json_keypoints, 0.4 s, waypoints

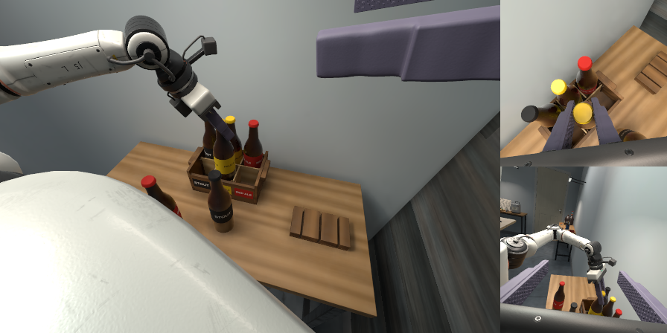R 331 108 1333, -19 96 -22, 97 22 9, 128. L 430 383 1037, 46 -11 -88, -23 -97 0, 30. Base. Camera 132 51 1367, 53 44 -73, 63 -77 0
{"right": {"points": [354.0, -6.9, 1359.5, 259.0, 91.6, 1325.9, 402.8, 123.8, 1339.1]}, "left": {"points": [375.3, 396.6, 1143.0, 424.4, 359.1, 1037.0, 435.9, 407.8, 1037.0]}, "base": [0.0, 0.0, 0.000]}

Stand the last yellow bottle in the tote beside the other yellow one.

{"right": {"points": [353.7, -7.2, 1359.8, 258.6, 91.4, 1326.2, 402.5, 123.5, 1339.5]}, "left": {"points": [374.3, 396.5, 1107.8, 426.7, 373.5, 1001.9, 431.3, 392.9, 1001.8]}}
